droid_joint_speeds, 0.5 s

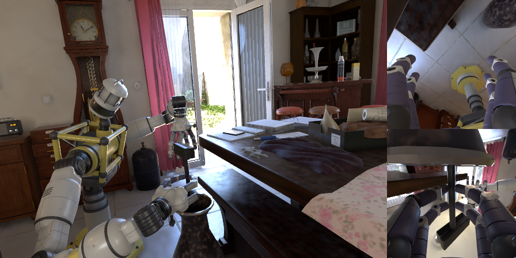R joints 22 57 15 99 -44 71 28, 710 -510 233, 38 92 -4, -92 38 -3, 14, tips 30 -19 234, 29 21 234, -29 22 235, -29 -18 233. L joints 116 10 -76 86 -76 107 -37, 675 -25 254, 0 0 -100, -46 -89 0, 202, tips 29 117 235, 29 -117 235, -29 -117 235, -29 117 235. Torso joints 177. Camera 781 -1579 706, -2 98 -19, 100 0 -9

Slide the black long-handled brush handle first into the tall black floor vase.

[0.02, -0.03, -0.07, -0.08, 0.01, 0.10, -0.12, 1.00, 0.000, 0.000, 0.000, 0.000, 0.000, 0.000, 0.000, 0.000, 0.000, 0.000, 0.000, 0.000, 0.00, 0.00, 0.00, 0.00, 0.00, 0.00, 0.00, 0.00, 0.000, 0.000, 0.000, 0.000, 0.000, 0.000, 0.000, 0.000, 0.000, 0.000, 0.000, 0.000, 0.000]
